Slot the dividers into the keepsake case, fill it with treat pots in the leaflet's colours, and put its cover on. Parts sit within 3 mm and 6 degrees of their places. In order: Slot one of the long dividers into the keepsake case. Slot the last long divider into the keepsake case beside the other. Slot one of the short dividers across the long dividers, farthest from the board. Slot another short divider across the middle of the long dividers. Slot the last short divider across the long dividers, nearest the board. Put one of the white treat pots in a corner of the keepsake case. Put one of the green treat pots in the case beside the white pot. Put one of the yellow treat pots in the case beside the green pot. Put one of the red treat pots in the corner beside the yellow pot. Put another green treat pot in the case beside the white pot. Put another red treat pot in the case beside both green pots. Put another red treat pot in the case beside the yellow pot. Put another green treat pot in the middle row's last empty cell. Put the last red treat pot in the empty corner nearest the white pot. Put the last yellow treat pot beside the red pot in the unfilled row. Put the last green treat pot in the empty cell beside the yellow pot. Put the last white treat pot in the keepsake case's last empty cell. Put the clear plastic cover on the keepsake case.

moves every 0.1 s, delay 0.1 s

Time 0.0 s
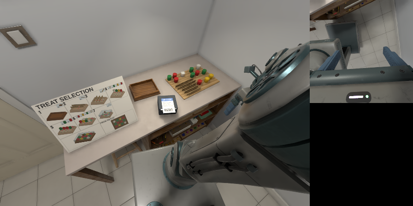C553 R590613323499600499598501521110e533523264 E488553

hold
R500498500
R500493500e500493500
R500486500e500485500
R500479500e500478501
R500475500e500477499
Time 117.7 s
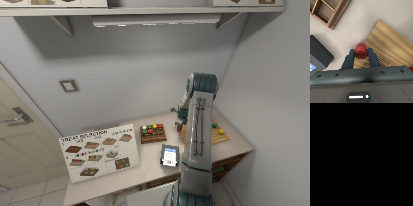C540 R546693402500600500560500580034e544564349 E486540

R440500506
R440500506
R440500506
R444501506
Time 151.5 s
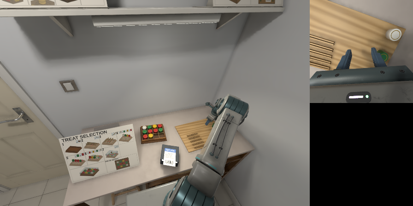C540 R615697420490599512577500564050e584593347 E486540

R535506508
R522508505501501500500
R511507503
hold
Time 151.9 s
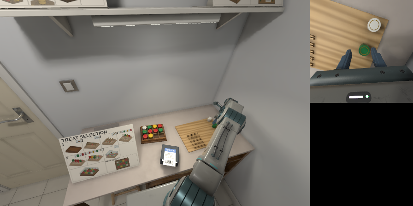C540 R630699423489599513578501562050e589610348 E486540

hold
hold
R502505499
R504510498
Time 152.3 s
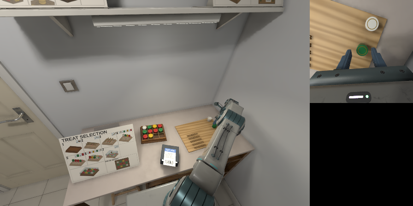C540 R631699423489598514578500562050e589611348 E486540

R504516498
R502517499
R500516499
R500512500
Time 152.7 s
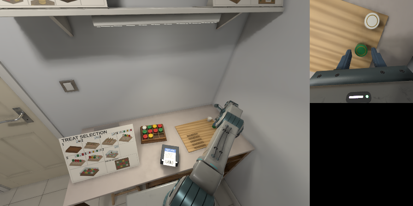C540 R632705423489598514578500562050e590616348 E486540

R500507500
hold
hold
hold
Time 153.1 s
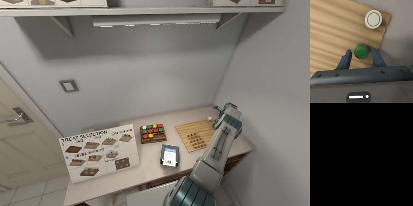C540 R632708423489598514578500562050e590619348 E486540

R500499500500500500460
R500499500500500500460
R500500500500500500460
hold
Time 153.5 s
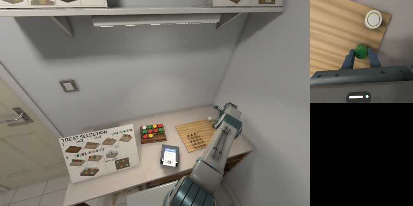C540 R632708423489598514578500562034e590619348 E486540

R500496500
R500487500
R499477500
R497468499
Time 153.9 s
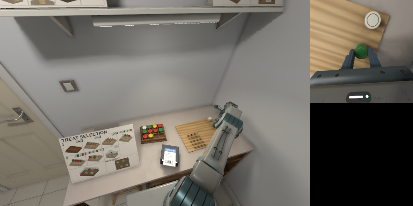C540 R632705423489598514578500562034e590617348 E486540

R487468497
R471473494500499500500
R454484490499497500500
R445491488499497500500
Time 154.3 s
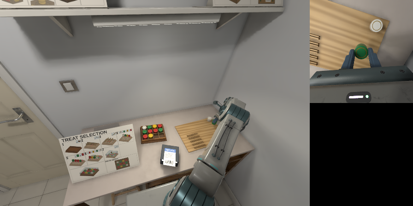C540 R622693421490598514577499563034e587595346 E486540

R441497487499496501500
R440499487500496501500
R440500487500496501500
R440500487500497500500
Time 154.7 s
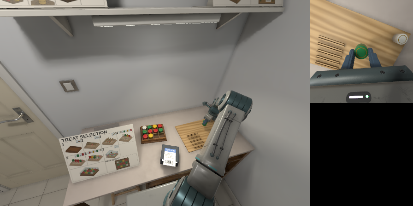C540 R601693416489598513575500567034e580583345 E486540

R440500487499496500500
R440500487500496500500
R440500488500496501500
R440500488500496501500
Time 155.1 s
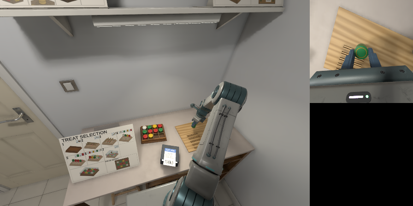C540 R577693411488598513571499570034e570572345 E486540

R440500488499496500500
R440500487500496500500
R441499487500497500500
R441499487500497501500
